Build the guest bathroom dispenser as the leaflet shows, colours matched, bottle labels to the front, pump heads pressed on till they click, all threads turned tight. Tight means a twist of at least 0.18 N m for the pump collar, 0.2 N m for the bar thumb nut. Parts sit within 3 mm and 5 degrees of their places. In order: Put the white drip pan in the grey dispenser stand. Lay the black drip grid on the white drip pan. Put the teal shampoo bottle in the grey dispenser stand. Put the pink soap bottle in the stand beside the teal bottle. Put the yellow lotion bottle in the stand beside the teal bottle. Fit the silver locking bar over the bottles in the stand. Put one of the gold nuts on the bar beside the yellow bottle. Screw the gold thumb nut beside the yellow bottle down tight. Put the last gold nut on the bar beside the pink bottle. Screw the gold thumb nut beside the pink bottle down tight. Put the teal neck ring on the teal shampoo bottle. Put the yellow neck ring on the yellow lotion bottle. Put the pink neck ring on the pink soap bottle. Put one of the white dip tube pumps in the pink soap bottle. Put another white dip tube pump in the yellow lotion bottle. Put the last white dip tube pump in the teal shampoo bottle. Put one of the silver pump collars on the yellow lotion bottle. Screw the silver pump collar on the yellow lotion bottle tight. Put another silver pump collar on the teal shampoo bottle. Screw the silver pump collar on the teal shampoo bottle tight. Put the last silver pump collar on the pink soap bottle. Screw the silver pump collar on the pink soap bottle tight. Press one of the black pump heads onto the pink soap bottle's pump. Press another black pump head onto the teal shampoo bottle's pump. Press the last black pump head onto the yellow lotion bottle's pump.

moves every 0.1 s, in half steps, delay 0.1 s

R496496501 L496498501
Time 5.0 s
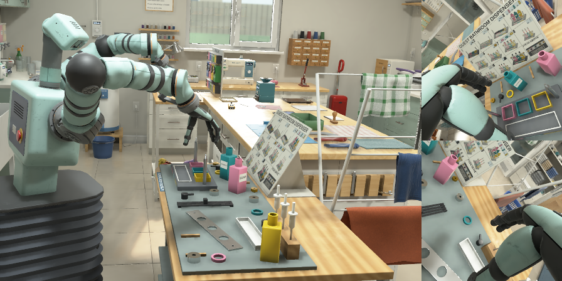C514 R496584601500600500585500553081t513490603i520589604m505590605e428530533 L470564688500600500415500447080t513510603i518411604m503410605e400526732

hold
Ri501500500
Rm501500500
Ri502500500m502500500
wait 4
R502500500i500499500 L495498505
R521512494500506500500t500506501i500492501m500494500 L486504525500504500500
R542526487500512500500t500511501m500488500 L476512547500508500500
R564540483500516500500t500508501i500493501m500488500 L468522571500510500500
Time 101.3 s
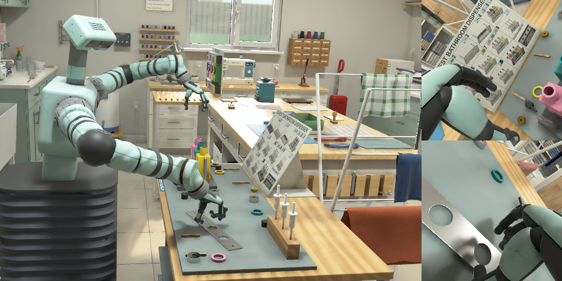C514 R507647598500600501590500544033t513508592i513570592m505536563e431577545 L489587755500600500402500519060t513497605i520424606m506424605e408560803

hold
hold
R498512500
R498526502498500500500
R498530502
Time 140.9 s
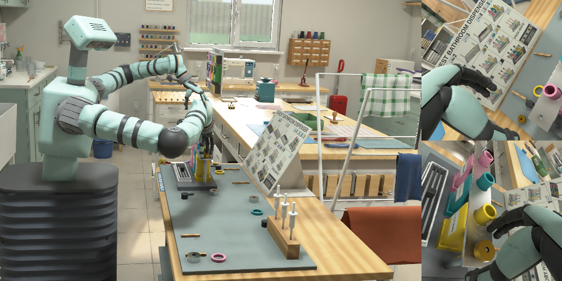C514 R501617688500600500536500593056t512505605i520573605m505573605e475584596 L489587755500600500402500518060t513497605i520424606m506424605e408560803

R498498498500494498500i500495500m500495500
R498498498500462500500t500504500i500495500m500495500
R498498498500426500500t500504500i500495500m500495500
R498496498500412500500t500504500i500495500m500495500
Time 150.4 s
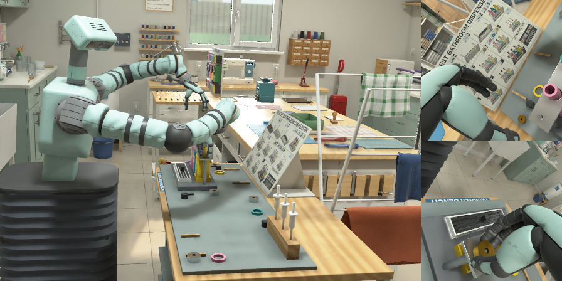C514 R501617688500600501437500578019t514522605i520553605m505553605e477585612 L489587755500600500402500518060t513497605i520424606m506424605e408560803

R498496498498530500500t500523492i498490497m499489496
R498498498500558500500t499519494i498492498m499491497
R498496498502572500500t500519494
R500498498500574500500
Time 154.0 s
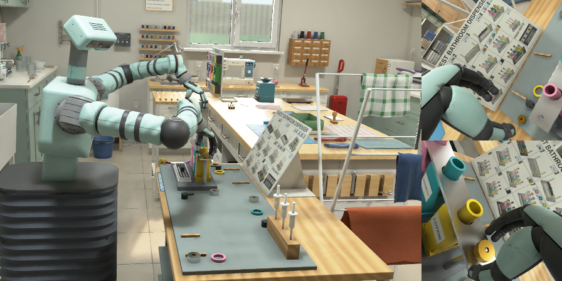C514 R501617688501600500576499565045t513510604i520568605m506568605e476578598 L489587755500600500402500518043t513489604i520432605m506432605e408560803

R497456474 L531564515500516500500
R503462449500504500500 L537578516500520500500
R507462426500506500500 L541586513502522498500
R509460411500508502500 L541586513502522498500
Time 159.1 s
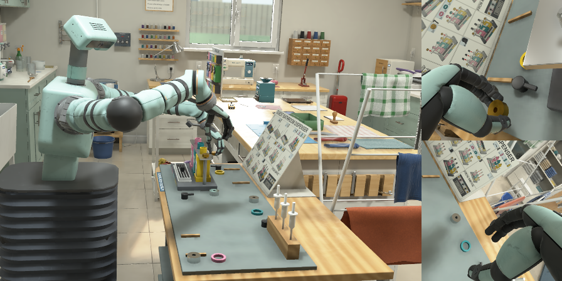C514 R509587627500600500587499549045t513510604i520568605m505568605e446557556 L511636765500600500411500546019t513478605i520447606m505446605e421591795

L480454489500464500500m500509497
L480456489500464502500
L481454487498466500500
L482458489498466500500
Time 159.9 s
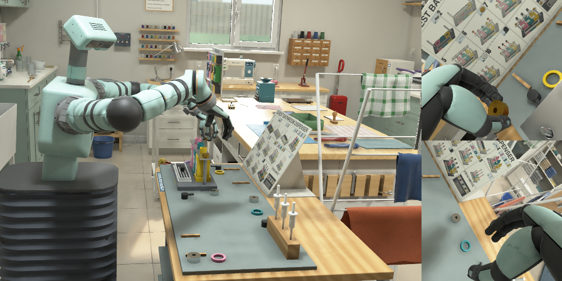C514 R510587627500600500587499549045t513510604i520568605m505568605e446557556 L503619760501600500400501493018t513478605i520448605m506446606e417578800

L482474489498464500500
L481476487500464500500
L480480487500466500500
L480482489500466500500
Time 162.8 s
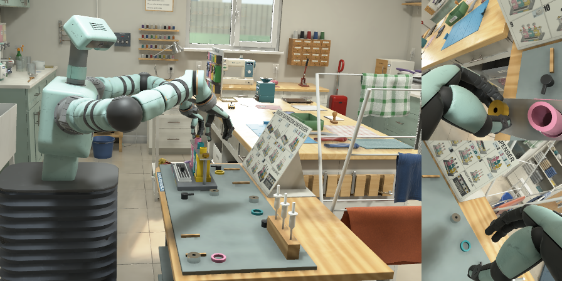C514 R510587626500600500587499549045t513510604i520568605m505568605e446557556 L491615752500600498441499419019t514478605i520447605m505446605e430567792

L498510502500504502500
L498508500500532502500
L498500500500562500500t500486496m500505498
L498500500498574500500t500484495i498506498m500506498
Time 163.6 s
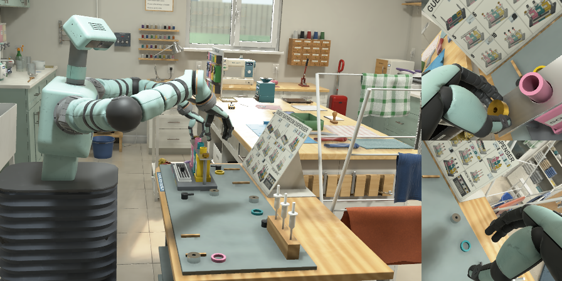C514 R509587626500600500587499549045t513510604i520568605m505568605e446557556 L491617751498600499404498473018t514478605i520447605m505446605e417574800

L500500502500516498500
hold
hold
Lt500487496i499506498m500505498
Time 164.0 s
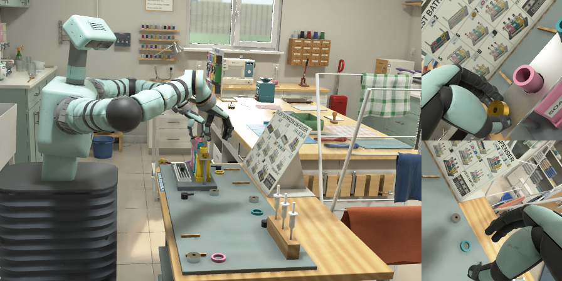C514 R509587626500600500587499549045t513510604i520568605m505568605e447557556 L491617751499600500400499493018t514478604i520448605m505447605e414575801

Lt500495499i500502499m500502499
Lt500501500i500499500m500499500
Lt500501500i500498500m500498500
Lt500501500i500498500m500497500
Lt500501500i500497500m500497500
Lt499504500i500493500m500494500
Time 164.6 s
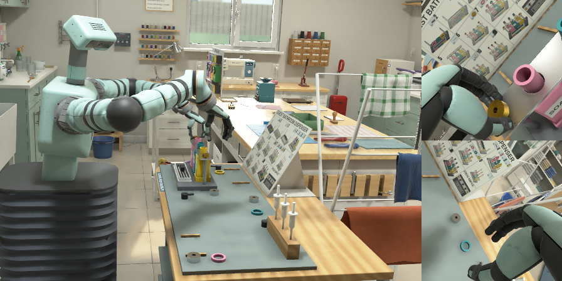C514 R510587627500600500587499549045t513510604i520568605m505568605e447557556 L492617752498600500400498493024t514482605i520446605m505444605e414575801

Lt499510499i500487500m500489500
Lt499516499i500483500m500485500
Lt499517500i500482500m500483501
Lt499510500
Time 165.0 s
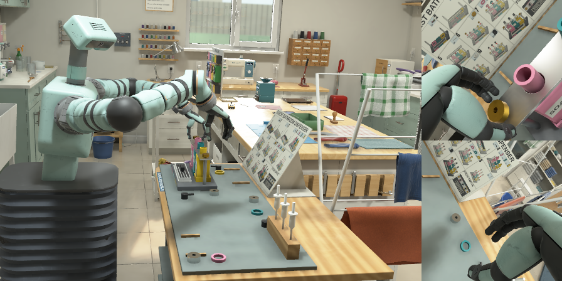C514 R510587627500600500587499549045t513510604i520568605m505568605e446557556 L492617752498600500400498493049t513493604i520431605m505432605e414575801

Lm500493500
hold
hold
hold
L510498500500500498500
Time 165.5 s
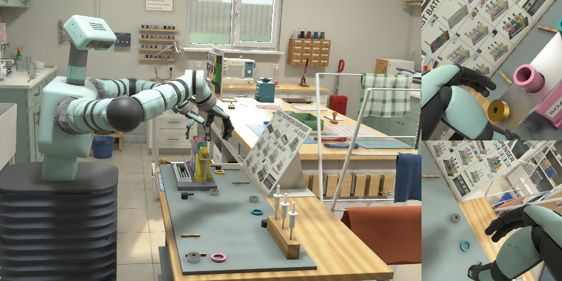C514 R510587627500600500587499549045t513510604i520568605m505568605e446557556 L492617752498600500400498493065t512500604i520422605m505422605e414575801

L523498504501498496500
L523498516502492498500
L521498525500486500500
L518496523500482498500
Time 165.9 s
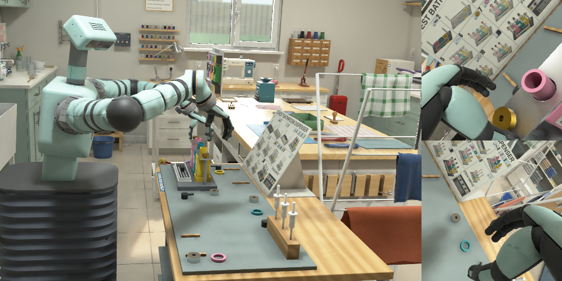C514 R510587627500600500587499549045t513510604i520568605m505568605e446557556 L496617753500600500400500491065t512500604i520422605m505422605e416576800

L519496517500480498500
L520496509500480500500t501497501
L521496502502482500500
L517496495502480500500t504496501
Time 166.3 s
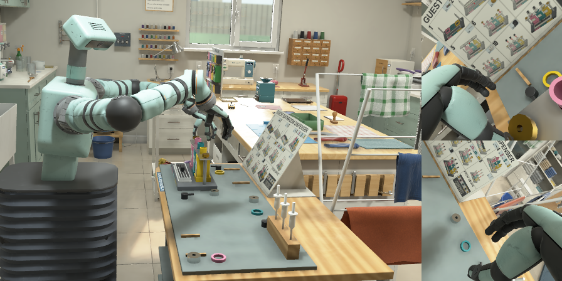C514 R509586627501600500587499549045t513510604i520568605m505568605e446557556 L500617758500600500403500477067t509502604i520422605m505422605e418576799

L512496486500480500500t506495501
L503498481500480498500t508496501
L496496478500480498500t511498501
L488498478500480500500t512503500
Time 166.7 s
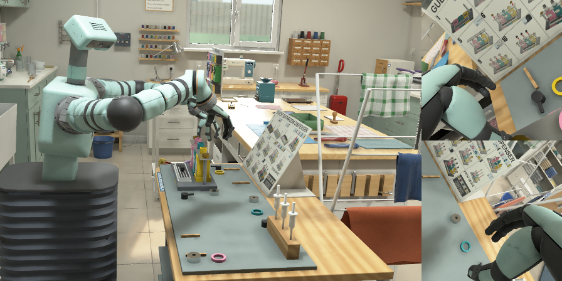C514 R510587627500600500587500549045t513510604i520568605m505568605e446557556 L503617757500600500407500463060t506494604i520422605m505422605e423576796

L478498481500480500500t510508500
L474498490500480500500t506511499
L472498501500480500500t501511499
L473496511502482500500t497506499
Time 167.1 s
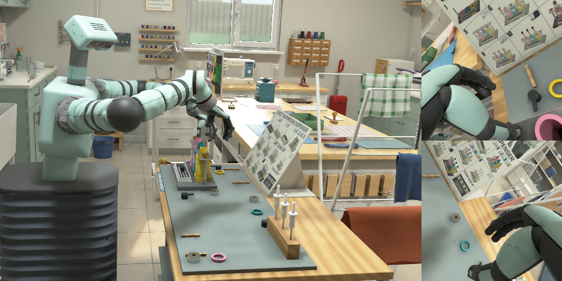C514 R510587626500600500587499549045t513510604i520568605m505568605e446557555 L500617753500600500414500450061t519496605i520422605m505422605e426575795

L476498516500482500500t494502500
L481498522500480500500t493500500
L488498524500480500500t494499500
L496498525500482500500t494496500
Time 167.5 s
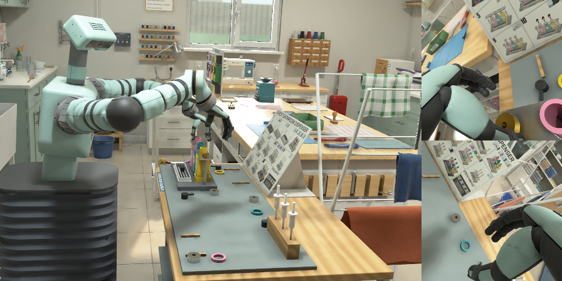C514 R509587626500600500587499549045t513510604i520568605m505568605e446557556 L495617756501600500422500437069t517503604i520422605m505422605e424573796

L501496526500482502500t495495501
L508496523500482502500t497494501
L515498518500482500500t499493501
L516498507500480500500t502492501
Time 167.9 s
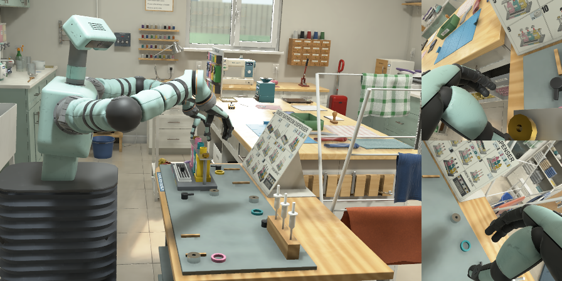C514 R509586627501600500587499549045t513510604i520568605m505568605e447557556 L496617762500600500433500426069t508504604i520422605m505422605e425572795

L516498499502482500500t505493501
L514496487502490500500t507495501
L510496478500496498500t509498501
L503498473t510503501
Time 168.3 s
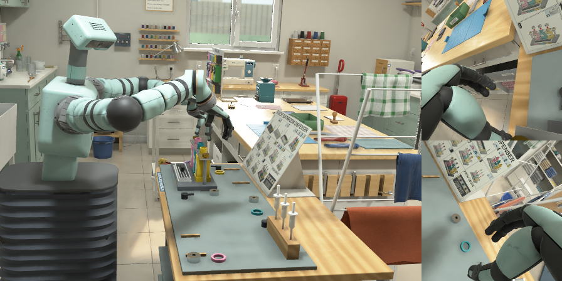C514 R510587627500600500587499549045t513510604i520568605m505568605e447557556 L499617762500600500440500420059t506493604i520422605m505422605e428572793

L495498472500500500500t509507500
L486498476t507511500
L477498482t502513499
L472498493t498513499
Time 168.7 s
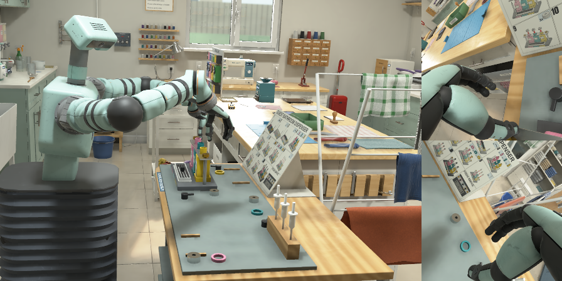C514 R510587627500600500587500549045t513510604i520568605m505568605e446557556 L499617758500600500441500419056t519491605i520422605m505422605e431571791

L472496503t496511498
L478498514t494507499
L487498520t494503499
L496498521t496497500
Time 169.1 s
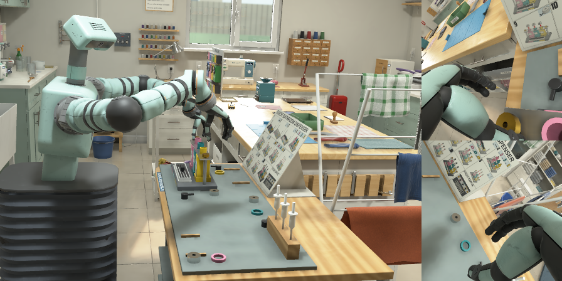C514 R509586626501600500587499549045t513510604i520568605m505568605e446557555 L494617757500600500441500419069t516504604i520422605m505422605e428570793

L502498522t497494501
L509498519t499493501
L517496513t501493501
L521498504t503492501
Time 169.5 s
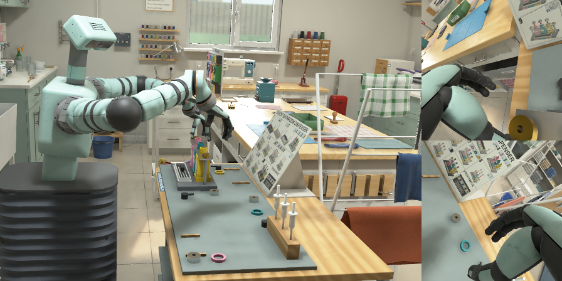C514 R509587626501600500587499549045t513510604i520568605m505568605e446557556 L495617762500600500441500419069t509504603i520422605m505422605e426571795

L524498496t505492501
L520498486t508494501
L514498477t510497501
L505498473t511502501
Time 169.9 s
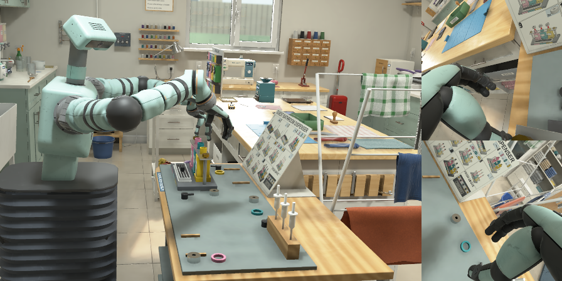C514 R509586627500600500587499549045t513510604i520568605m505568605e447557556 L499617762500600500440500420059t506494604i520422605m505422605e428571793

L495498470t510506501
L483498474t506509500
L477496484t502511499
L473496495t498511499
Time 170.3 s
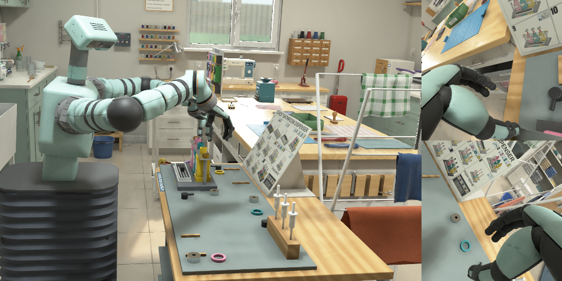C514 R510587626500600500587500549045t513510604i520568605m505568605e446557555 L499617757500600500441500419057t520492605i520422605m505422605e431571791

L474496503t496508499
L485498505t495505499
Lt494501500
Lt496497500
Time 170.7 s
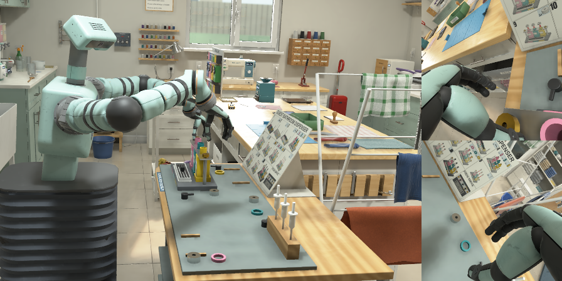C514 R509586626501600500587499549045t513510604i520568605m505568605e446557555 L494617757500600500441500419068t517503604i520422605m505422605e429570792

hold
L496496501t498495501
L492496510t498495501
L489498518t498495501
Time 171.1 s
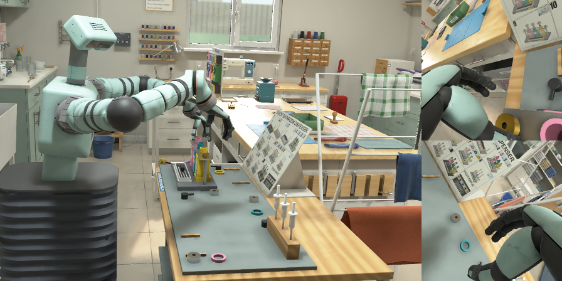C514 R510587626500600500587499549045t513510604i520568605m505568605e446557556 L494617757500600500441500419068t514502604i520422605m505422605e429570793

L494498523t497494500
L503498526t497493500
L512498522t498492501
L519498515t501492501
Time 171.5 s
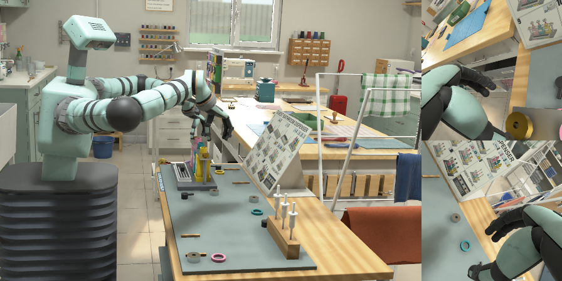C514 R509587626501600500587499549045t513510604i520568605m505568605e446557556 L493617761500600500441500419068t510503604i520422605m505422605e426570795

L521498504t503493501
L522498496t505494501
L518496487t507497501
L512496478t508500501
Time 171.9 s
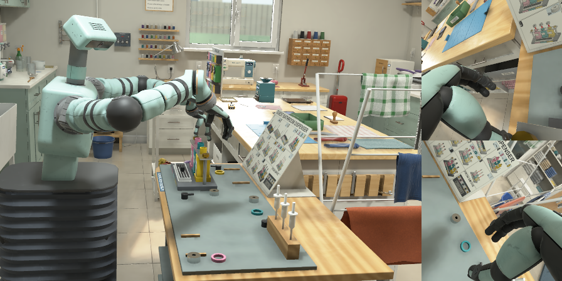C514 R510587627500600500587499549045t513510604i520568605m505568605e447557556 L498617763500600500441500420060t507495604i520422605m505422605e427571793

L504498475t508504500
L493498473t507507500
L484498476t505510499
L477498484t501512499
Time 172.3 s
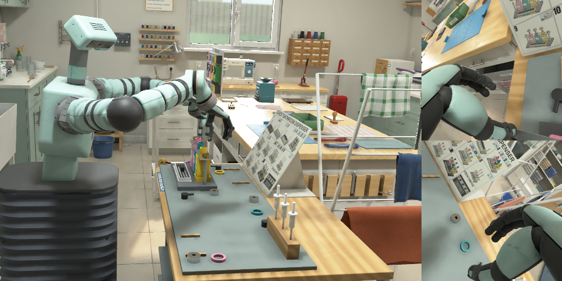C514 R510587627500600500587500549045t513510604i520568605m505568605e446557556 L500617759500600500441500419054t516489605i520422605m505422605e431571791

L473498495t497512499
L472496505t495510499
L478496512t493506499e488506510
L485498519t493502499
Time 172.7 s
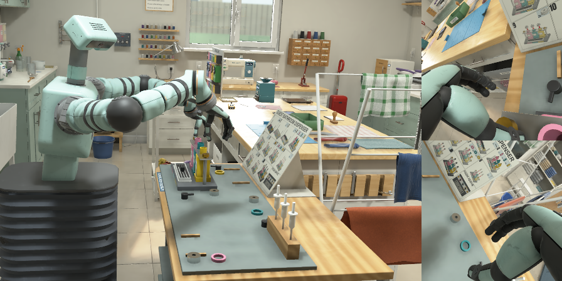C514 R509587626500600501587499549045t513510604i520568605m505568605e446557555 L495617757500600500441500419068t519503604i520422605m505422605e429570792

L496500523t496498500
L504496522t498495501
L509496519t500494501
L517498513t501493501
